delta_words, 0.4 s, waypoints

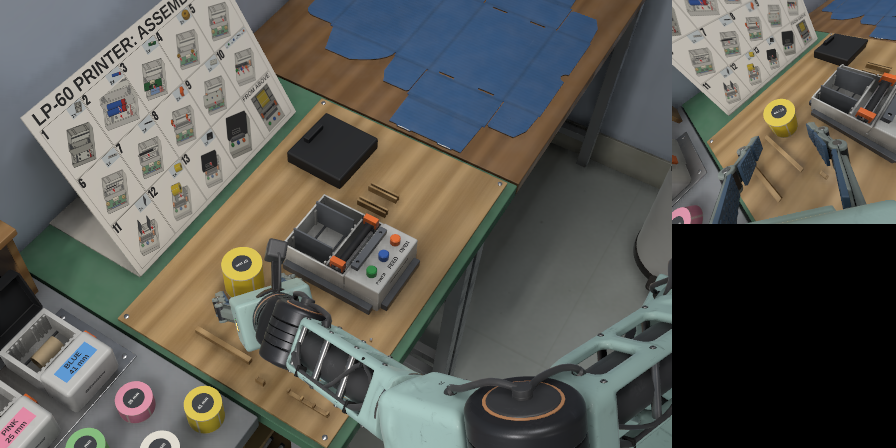R -115 1027 666, -26 71 66, 93 1 35, 78. Base. Camera 1093, 0 79 61, 100 0 0

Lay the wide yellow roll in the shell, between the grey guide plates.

R left 11 down 31 away 30 tipaway 0
